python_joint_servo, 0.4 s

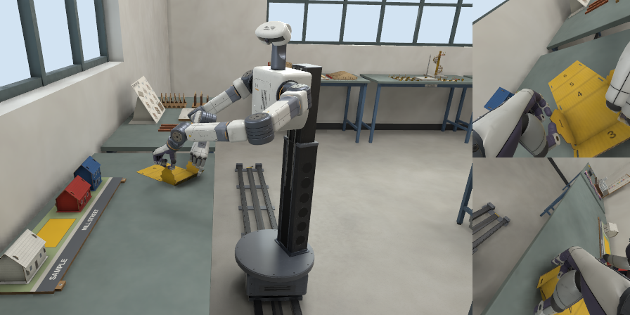R joints 55 17 -73 107 41 -80 12, 455 56 41, 11 -24 -96, 43 89 -17, 60, tips 15 -6 124, 16 95 127, 6 43 75, -10 41 66, -21 39 60. L joints 79 37 -93 85 92 -41 -16, 612 79 70, 3 -5 -100, -50 87 -6, 5, tips 17 -32 106, 18 -61 108, 7 -43 74, -10 -40 66, -22 -39 60. Torso joints 690. Base. Camera 918 1499 673, -38 -85 -36, -92 40 2
right.servo_j([0.951, 0.289, -1.282, 1.876, 0.714, -1.402, 0.215])
right.gripper.move(0.060)
right.move_thumb(0.015, -0.006, 0.124)
right.move_index(0.016, 0.095, 0.127)
right.move_middle(0.006, 0.043, 0.075)
right.move_ring(-0.010, 0.041, 0.066)
right.move_little(-0.021, 0.039, 0.060)
left.servo_j([1.378, 0.638, -1.617, 1.482, 1.613, -0.714, -0.287])
left.gripper.move(0.005)
left.move_thumb(0.017, -0.032, 0.106)
left.move_index(0.018, -0.061, 0.108)
left.move_middle(0.007, -0.043, 0.074)
left.move_ring(-0.010, -0.040, 0.066)
left.move_little(-0.022, -0.039, 0.060)
torso.move(0.690)
base.move(0.000, 0.000, 0.000)

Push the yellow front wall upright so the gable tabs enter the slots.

right.servo_j([0.971, 0.295, -1.259, 1.825, 0.753, -1.378, 0.164])
right.move_thumb(0.015, -0.005, 0.125)
right.move_index(0.015, 0.100, 0.125)
right.move_ring(-0.010, 0.040, 0.067)
left.servo_j([1.362, 0.626, -1.625, 1.461, 1.612, -0.711, -0.298])
left.gripper.move(0.000)
left.move_thumb(0.019, -0.038, 0.104)
left.move_index(0.018, -0.059, 0.109)
left.move_middle(0.007, -0.043, 0.073)
left.move_little(-0.021, -0.039, 0.060)
